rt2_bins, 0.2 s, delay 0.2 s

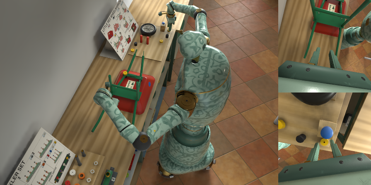R 366 -702 866, 0 0 -100, 44 -90 0, 36. L 473 296 1086, 0 -42 -91, -100 0 0, 30. Base. Camera 63 1087 2391, 18 -57 -80, -95 -30 0

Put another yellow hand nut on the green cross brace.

0 128 128 120 128 128 128 171 128 128 128 128 128 128 184 128 128 128
